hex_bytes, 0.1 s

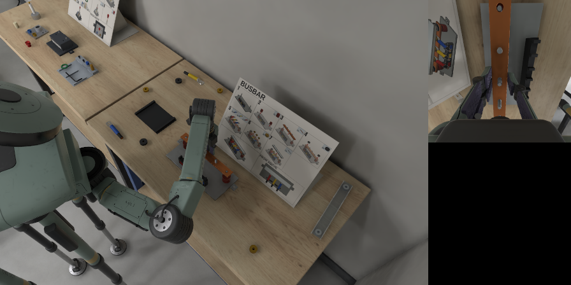R -32 1005 662, 0 100 0, -71 0 -71, 29. Base. Camera 1086, 0 82 58, 100 0 0

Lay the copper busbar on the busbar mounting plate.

7F87F884F800800800DA8800800800
